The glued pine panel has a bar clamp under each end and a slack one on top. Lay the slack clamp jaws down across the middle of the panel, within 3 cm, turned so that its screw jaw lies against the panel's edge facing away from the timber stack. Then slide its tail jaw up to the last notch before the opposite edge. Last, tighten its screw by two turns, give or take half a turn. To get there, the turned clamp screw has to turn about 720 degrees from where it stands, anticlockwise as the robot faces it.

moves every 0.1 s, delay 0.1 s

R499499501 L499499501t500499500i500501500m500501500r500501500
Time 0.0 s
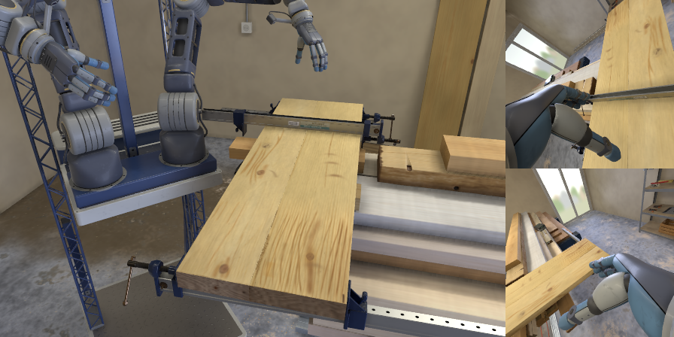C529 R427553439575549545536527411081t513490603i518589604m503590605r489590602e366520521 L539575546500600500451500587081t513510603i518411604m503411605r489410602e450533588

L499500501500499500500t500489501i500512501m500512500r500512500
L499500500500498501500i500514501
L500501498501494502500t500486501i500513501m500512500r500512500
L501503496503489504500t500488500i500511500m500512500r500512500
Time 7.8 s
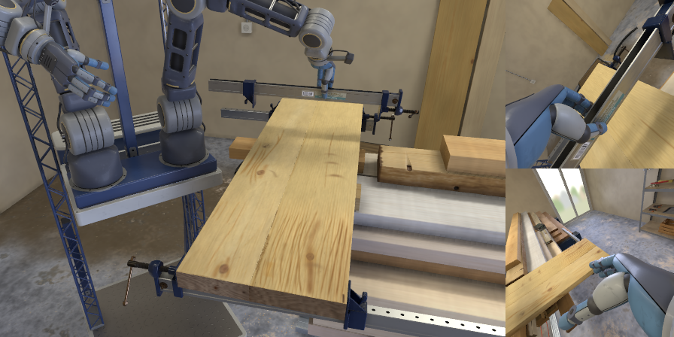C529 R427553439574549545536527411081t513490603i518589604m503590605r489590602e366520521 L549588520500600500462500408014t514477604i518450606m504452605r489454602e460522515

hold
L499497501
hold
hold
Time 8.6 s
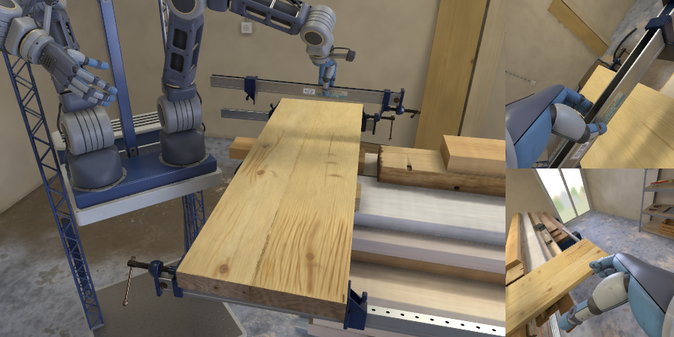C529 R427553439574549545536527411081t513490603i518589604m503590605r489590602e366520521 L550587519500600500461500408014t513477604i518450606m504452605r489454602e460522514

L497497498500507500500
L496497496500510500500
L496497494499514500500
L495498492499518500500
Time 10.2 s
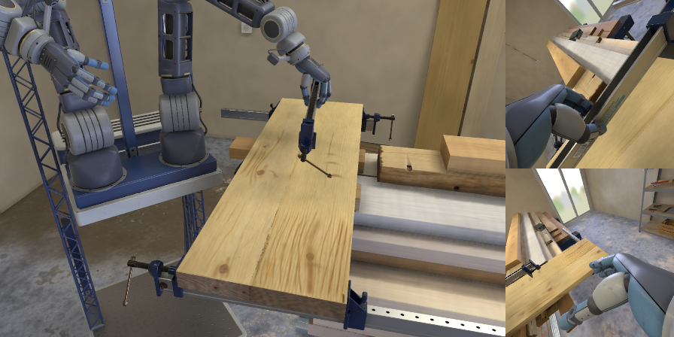C529 R427553439574549545536527411081t513490603i518589604m503590605r489590602e366520521 L537588496499600500409499541014t513477604i518450606m504452605r490454602e446518546

L490500483500537500500
L490500483500536500500
L489502482500537501500
L489503482500538501500
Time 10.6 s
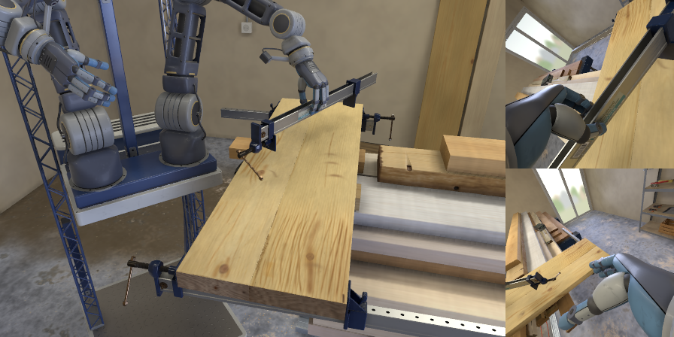C529 R427553439574549545536527411081t513490603i518589604m503590605r489590602e366520521 L533589488499600500443499583014t512477604i518450606m504452605r490454602e457521557

L490505482499537500500
L490505483499535500500
L490505484499532500500t499477492m500508496
L491505486500528500500
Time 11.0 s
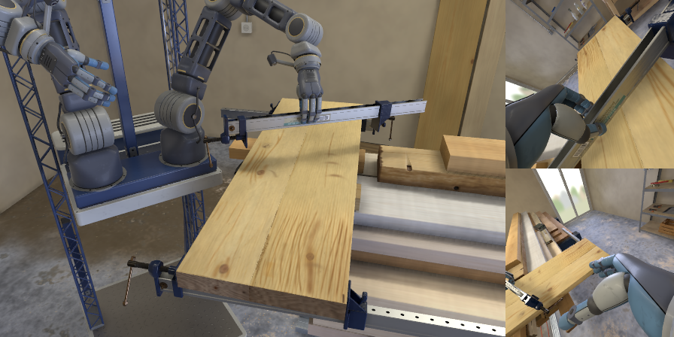C529 R427553439574549545536527411081t513490603i518589604m503590605r489590602e366520521 L529592480498600500495500600014t512477604i518450606m503452605r490453603e478531568

L492504488500524500500
L494504491500520500500
L495503493499516500500
L495502494499513500500
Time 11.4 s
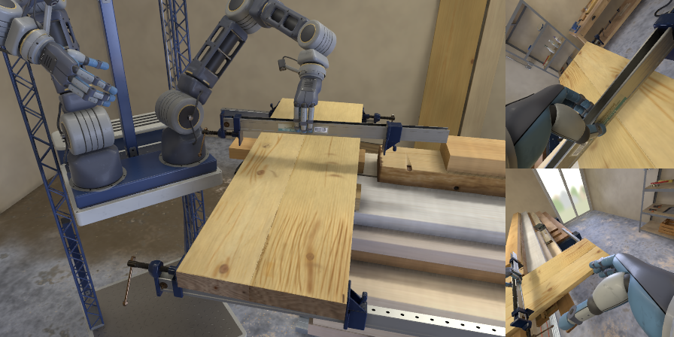C529 R427553439574549545536527411081t513490603i518589604m503590605r489590602e366520521 L526596475498600501529500596014t511478604i518451605m503452605r490453603e494541568

L496500496500509500500
L497499498500505500500
L498498500500503500500
Lt502476492i499512496
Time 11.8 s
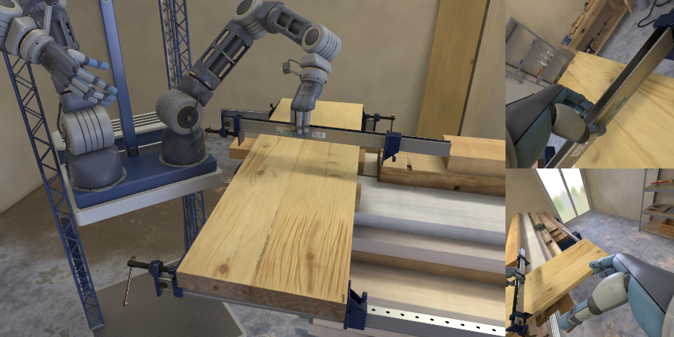C529 R427553439574549545536527411081t513490603i518589604m503590605r489590602e366520521 L525597473498600500541501591014t511478604i518451605m503452605r490453603e499544566

hold
hold
L499498501
L499500500
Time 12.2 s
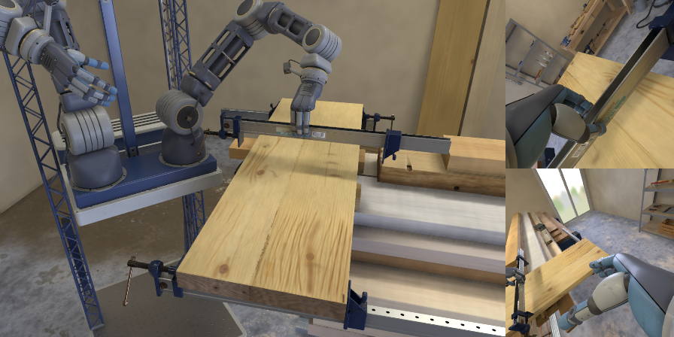C529 R427553439574549545536527411081t513490603i518589604m503590605r489590602e366520521 L525597473498600500541500591014t512477605i517450606m503452605r490453603e499545566

L500503500500498500500
L500507501500497500500
L501511501500496499500i500514494
L502513500500496499500
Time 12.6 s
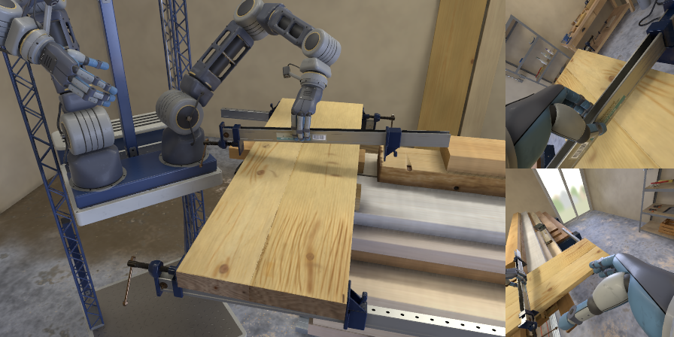C529 R427553439574549545536527411081t513490603i518589604m503590605r489590602e366520521 L526600473498600500538500592014t512477605i517450606m503452605r490454602e500545566

L503514500
L503515500
L503514500
L504512500
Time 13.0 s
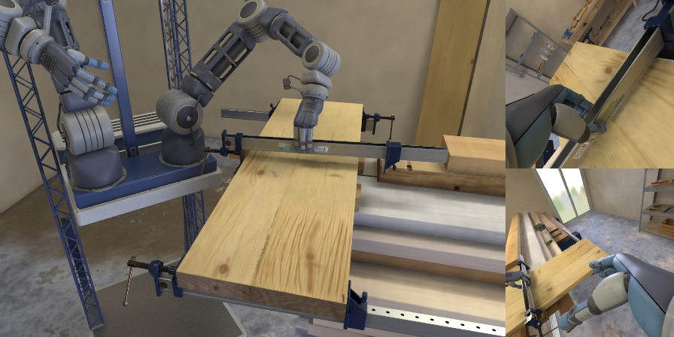C529 R427553439574549545536527411081t513490603i518589604m503590605r489590602e366520521 L527608473499600501536500593014t513477605i517450606m503452605r490454602e501547566

L504507500
L504503500
L502500500
L501499500
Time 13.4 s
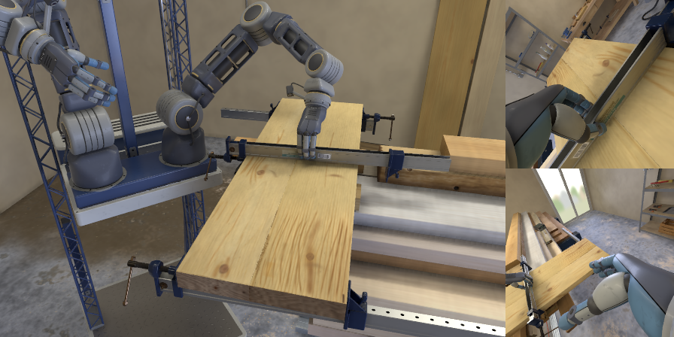C529 R427553439574549545536527411081t513490603i518589604m503590605r489590602e366520521 L530612472499600500536500593014t512477605i517450606m503452605r490454602e504549565

hold
hold
Rt511504501i500498500m500509498r499507497
Rt520515500i500495501m500512497r499512495
Rt519525501i501482504m500511498 Lt499477492i500513495m501508496
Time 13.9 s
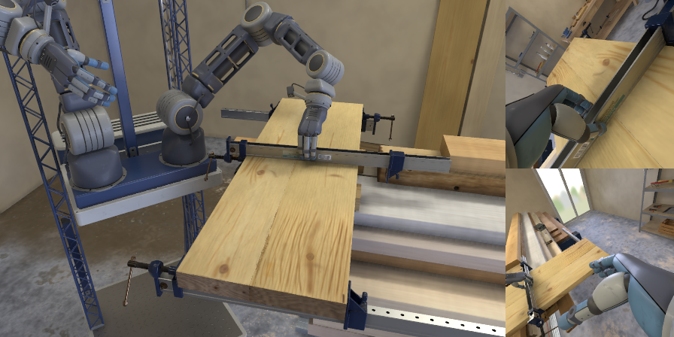C529 R427553439574549545536527411081t515490604i518588604m503591605r489591602e366520521 L530612472499600500536500593014t513477605i517450606m503452605r490454602e505549565

Rt513539498i502482502m500507498 L499497501
Rt507539494i502482502
Rt504534491i500482499
Rt503521492i499483498m500501500
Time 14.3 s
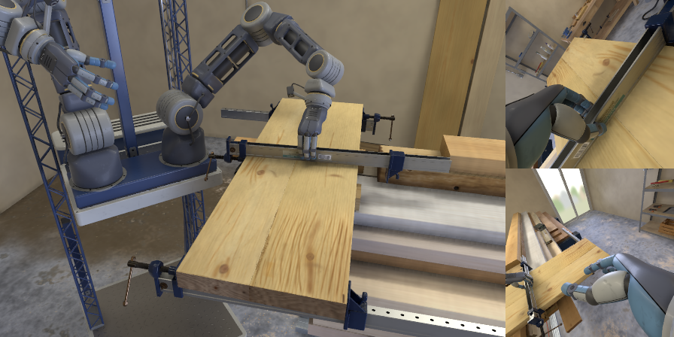C529 R427553439574549545536527411047t535527603i519569608m503603602r488602597e366520521 L530612472499600500536500593014t512477605i517450606m503452605r490454602e504549565

Rt503510495i498483497
Rt503504497i499483495
Rt504501498i499484494
Rt507501497i499488494
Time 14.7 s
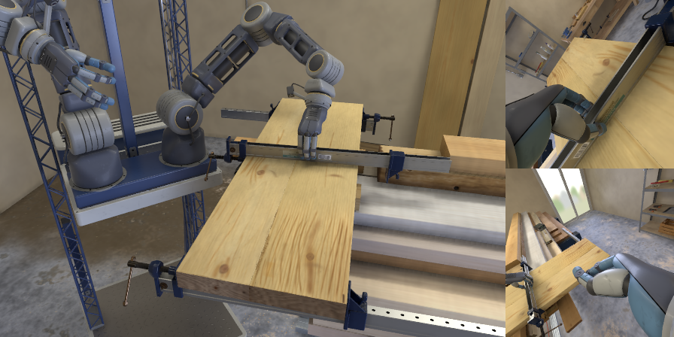C529 R427553439574549545536527411017t539547596i518548605m503604602r488602597e366520521 L530612472499600500536500593014t512477605i517450606m503452605r490454602e504549565

Rt517502491i499492495
Rt521505487i499495496
Rt519506485i500497497
R498499502t516508483
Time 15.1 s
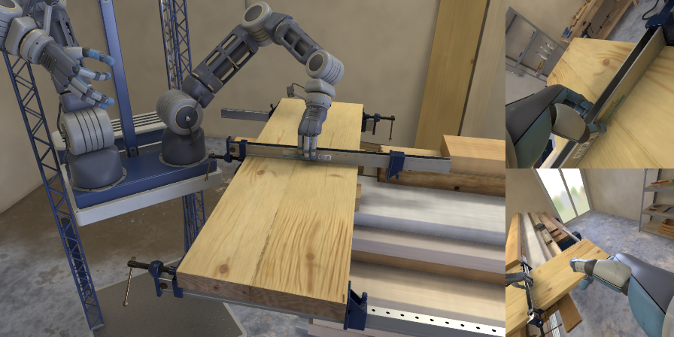C529 R427553439574549545536527411008t555549588i517535598m503604602r488602597e366520521 L530612472499600500536500593014t512477605i517450606m503452605r490454602e504549565

R498498503t512507484
R498498502
Rt503502494
Rt500501498
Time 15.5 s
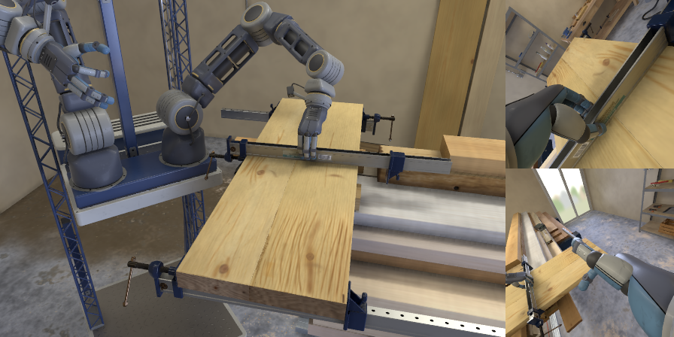C529 R427552439574549545536527411000t572558569i517533596m503604602r488602597e365520521 L530612472499600500536500593014t512477605i517450606m503452605r490453602e504549565

Rt499501499
R500501502501500500500 L499498501t499488497i500506498m501504498r500501499
R501503504504501500500 L499497501t501500500i500501500m500501500r500501500
R506508509513503500500t499501500 L499495501t500502500i500498500m500498500r500498500
R513516516524505500500t499500500 L499494501t500504500i500496500m499496500r500496500
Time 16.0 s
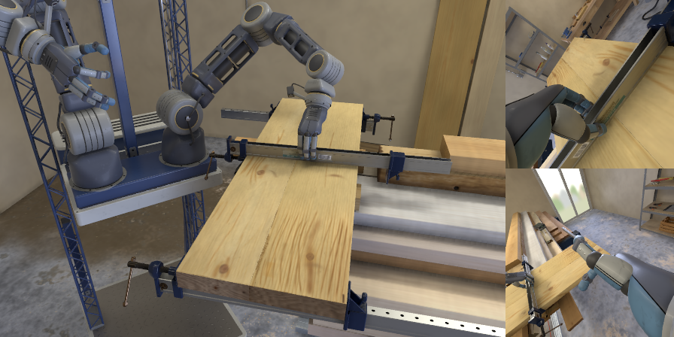C529 R427553440575548546535530411000t572559566i517533596m503604602r488602597e366520521 L530612472499600500536500593015t512478605i517450606m503452605r490453602e504549565

R519525522534508502500 L499494501t500508499i500488499m500487499r500488500
R523530527542511505500 L500494501t500514499i500482499m500485500r500480500
R525532530545512508500 L501491501t500508500i500486500m500485500
R526532531545513510500 L502486501t500503500i500493500
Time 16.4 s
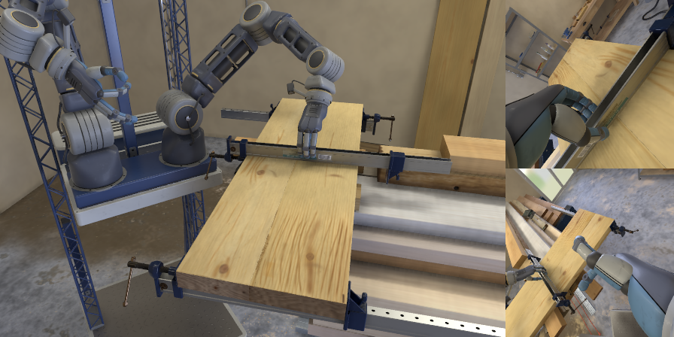C529 R436563449580526555524569432000t571560566i517533596m503604602r488602597e369519519 L530609472499600500536500593034t512486604i517439605m503441605r489442603e504549565

R526532531545514514500 L503481501498499499500m500496500
R525532532544514518500 L504476500495498495500
R525531532543514521500 L507476500489497486500
R526529532541515524500 L510480501483495474500
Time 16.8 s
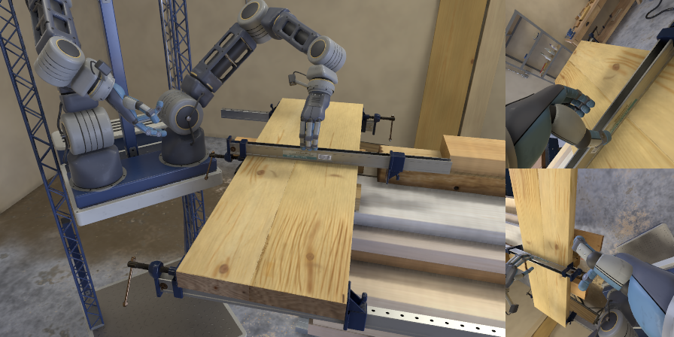C529 R448576462588506548498599489000t571559566i517533596m503604602r488602597e374518513 L532602472502600497535502594045t512490604i517432605m503432605r490432602e502547566

R526529532539515527500 L516486500482495464500
R526528531538514530500 L523493497488497459500
R525526529534513530500 L528498494496500460500
R522523525528511529500 L533499493503501466500
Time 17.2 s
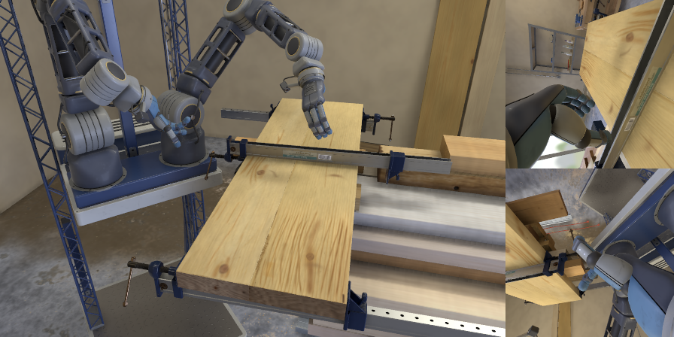C529 R460590475592518534466580550000t571559566i517533596m503604602r488602597e383517503 L541596470549584477532508594045t512489604i517432605m503432605r490432602e490541574

R516517519521508522500 L536499492507502475500
R509510511512505513500 L537498492509501485500
R504503506505502506500 L537497493507499494500
R500500503502501502500 L537496494503497501500
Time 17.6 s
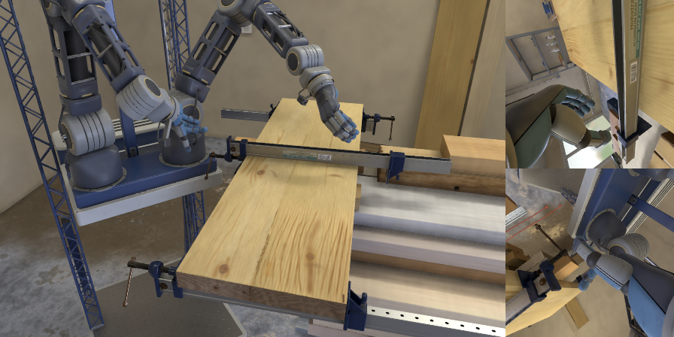C529 R468598482588537532454545576000t571559566i517533596m503604602r488602597e392518494 L557595466576562481534487593045t512489604i517432605m503432605r490432602e489535563

L535497494498495506500
L530498495492492508500
L521498497490491507500
L511498499492493505500
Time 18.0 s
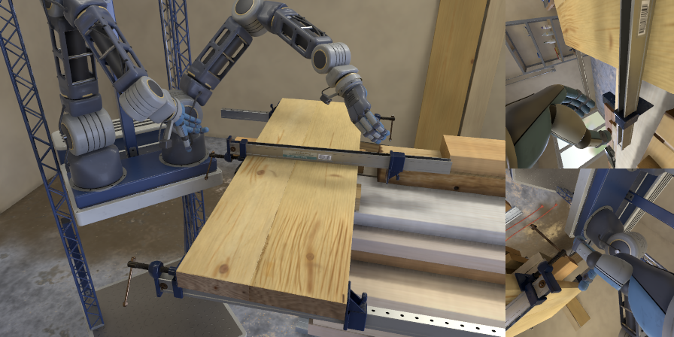C529 R468599483587538531454543577000t571559566i517533596m503604602r488602597e393518494 L573594464574566485527491596045t512489604i517432605m503432605r490432602e499542558

L504498500
L500499500498499500500
hold
hold
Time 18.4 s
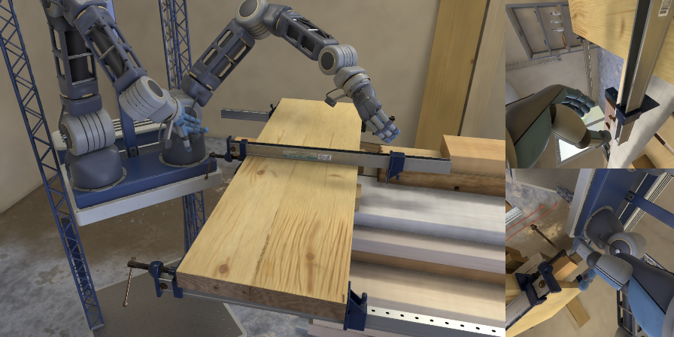C529 R468599483587538531454543577000t571559566i517533596m503604602r488602597e393518494 L576594463571568485521500598045t512489604i517432605m503432605r490432602e501543557

L499498501
R500500501 L499499501t500496500i500502500m501501500r500502500
R500501501 L500501501t501489499i500505499m501503499
R502503503 L502505500t501495500i500502500m500502500
R506508505 L504510498500501500500t500501500
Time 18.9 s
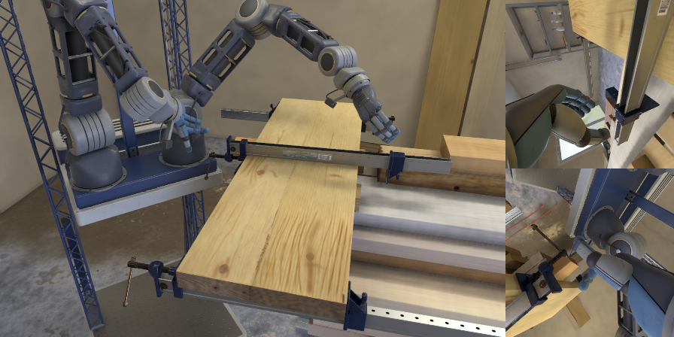C529 R468599483587538531454543577000t571559566i517533596m503604602r488602597e393518493 L576595463572568484521500598036t513484604i517435605m504434605r490433602e501543557

R509512507 L507516497
R511515509 L509520497500501500500
R512516510 L509520497
R513516510 L508520498500501500500
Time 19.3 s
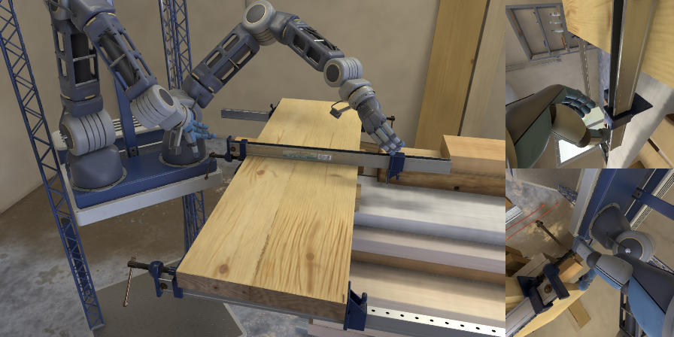C529 R473605486587538532453543577000t571559566i517533596m503604602r488602597e397519491 L580603461571568483523500597039t513486604i517434605m503434605r490434602e506547556

R512513507 L505518498
R510507504 L504515500
R508502501 L503510500
R507499499 L501505500
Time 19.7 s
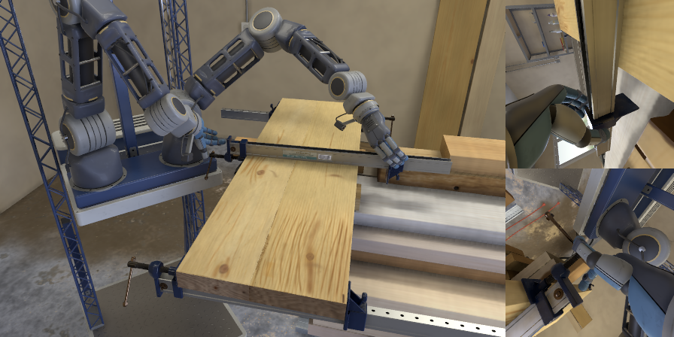C529 R478610488587538532453543577000t571559566i517533596m503604602r488602597e402521487 L583611460571568483523500597040t512486604i517434605m503434605r490434602e510552555

R504499499 L500501500
R501499500
R501499500t500500499 L499499501
Ri500499499
hold
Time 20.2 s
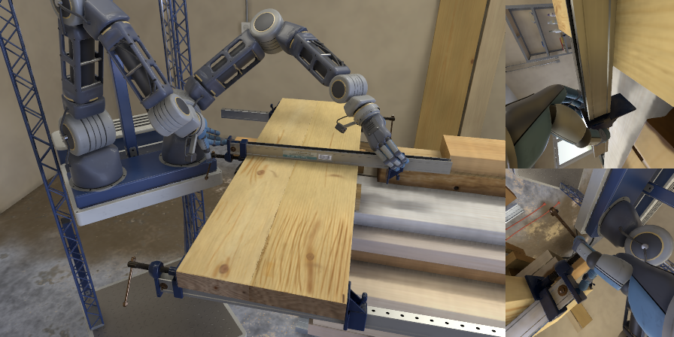C529 R480610488587538532453543577000t571559566i517534596m503604602r488602597e404522486 L583612460571568483523500597040t512486604i517434605m503434605r490434602e511553554

Rt499501500i499498499
Rt501500500
Rt502499501i499497500
Lt500496500i500505500m500505500r500506500
Ri499497499
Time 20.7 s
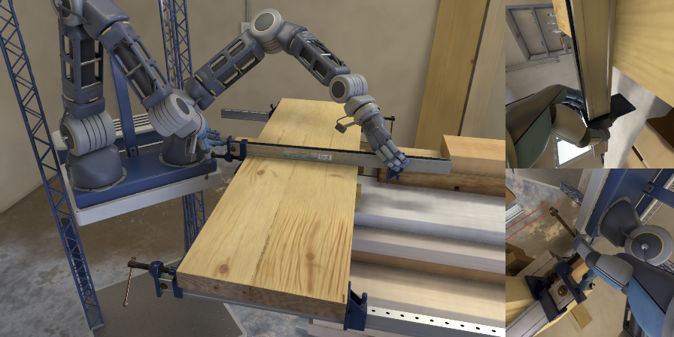C529 R480610488587538532453543577000t572559566i517533596m503604602r488602597e404522486 L583612460571568483523500597039t512486604i517435605m503434605r490434602e511553554

Lt500496500i500505500m500505500r500506500
Ri500499499 Lt500496500i500505500m500505500r500506500
Lt500496500i500505500m500505500r500506500
Rt499501500i500500499 Lt500496500i500505500m500505500r500506500
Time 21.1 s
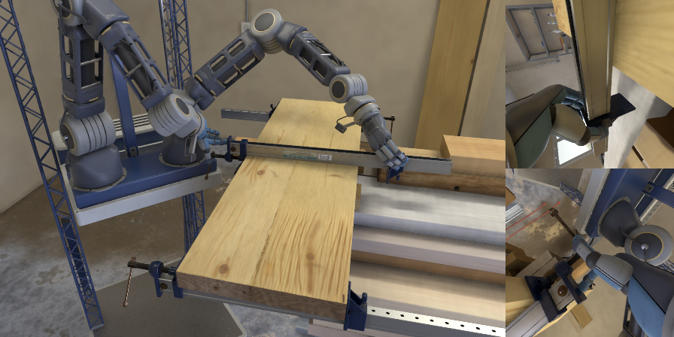C529 R480610488587538532453543577000t573559567i517532596m503604602r488602597e404522486 L583612460571568483523500597028t513482604i517441605m503441605r490442603e511553554

Ri500501499 Lt500496500i500506500m500505500r500506500
R501499500i500502500 Lt500499500i500501500m500501500r500502499
Lt501491498i500504499m500501499r500503499
Ri500501502 Lt501483495i500507497m500503498r500504499
Ri500501503 Lt502479494i500511497m501505498r500504499
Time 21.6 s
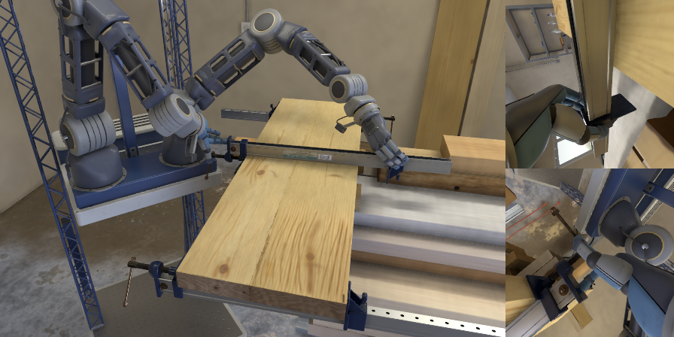C529 R480610488587538531454543577000t572559566i517534594m503604602r488602597e404522486 L583612460571568483524500597024t513480605i517445606m503444605r489445603e511553554

Ri500499502
Ri500499502 Lt502480494i500512496m500506498r501505498
Lm500506498
Ri500500501 Li499511496
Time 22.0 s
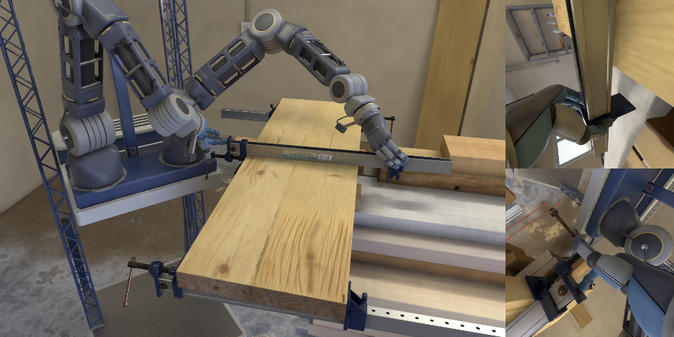C529 R480610488587538532453543577000t572560566i517533596m503604602r488602597e403522486 L583612460571568483524500597022t513480604i518445605m503445605r490445602e511553554

Ri500501500 Lr500504499
L498499501
Ri500502499 L496499502
Ri500502499 L490499502
Ri500502499 L485499502500501500500
Ri500501500 L479499502
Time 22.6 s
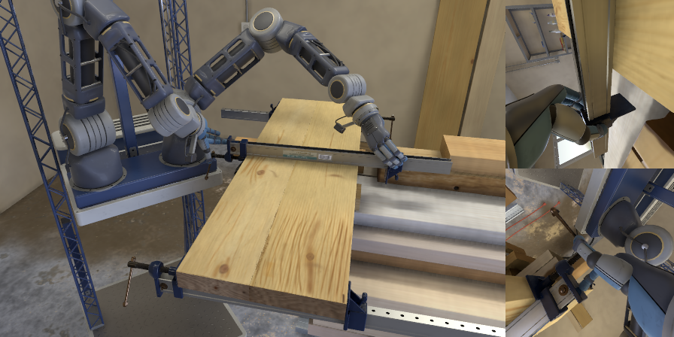C529 R480610488587538531454543577000t572560566i517534595m503604602r488602597e404522486 L582612460571568483523500597022t513480604i517445605m503445605r489445603e510552554

Ri500499501 L475499502500501500500
Ri500496500 L473499502500502500500
Ri499493498 L474499503
Ri499493498 L478498502
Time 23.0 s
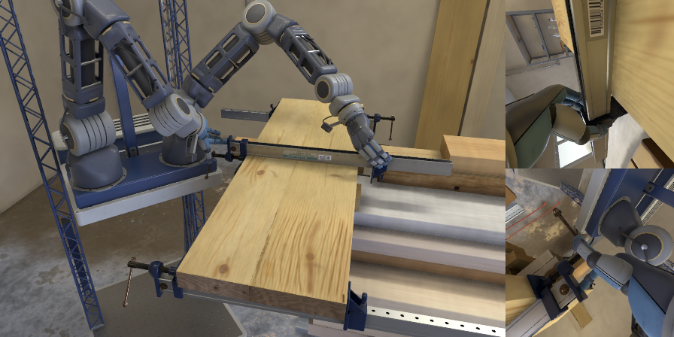C529 R480610488587538532453543577000t572560567i517535596m503604602r488602597e404522486 L572612461571568482526499597022t513480604i517445605m503445605r489445603e505546556

Ri499492498 L483499501500501500500
Ri498493497 L489499501
Ri499495496 L493498501
Ri500499497
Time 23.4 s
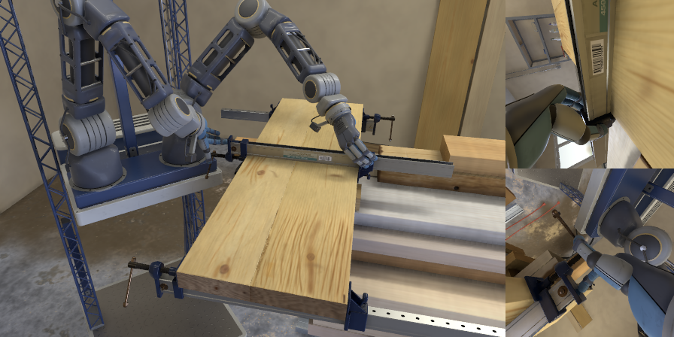C529 R480610488587538532453543577000t572560567i517531597m503604602r488602597e404522486 L565612462571568481527499596022t513480604i517445605m503445605r489445603e500542556

Ri500503500
Ri500505500
Ri500505500
Lt502484496i500508498m500504499r501503499
